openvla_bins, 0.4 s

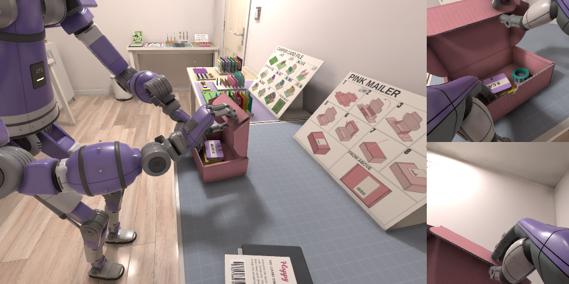R 38 -62 557, 83 -3 56, 28 -84 -46, 14, tips 15 34 123, 21 59 124, 5 68 128, -13 66 123. L -89 22 688, -8 97 24, -99 -4 -15, 53, tips 15 -13 124, 21 -81 126, 4 -81 125, -12 -82 121. Base. Camera 1214, 3 -83 -56

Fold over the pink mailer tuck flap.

135 131 133 115 104 161 88 128 120 129 128 134 129 126 134 127 128 135 127 128 128 128 128 128 128 142 128 128 128 128 128 128 128 128 128 127 128 129 128 128 128
